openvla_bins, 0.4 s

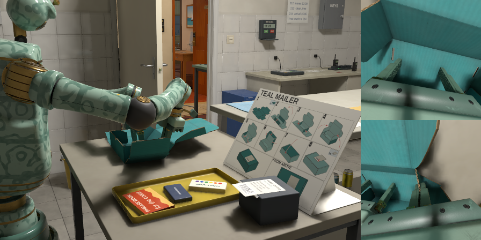R -60 90 1352, -25 92 30, 58 39 -71, 2. L -169 101 1491, 10 95 28, 39 23 -89, 95. Base. Camera 478, 0 -97 -25

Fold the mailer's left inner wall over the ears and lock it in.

128 128 128 128 128 128 0 129 84 118 127 128 129 87 128 128 128
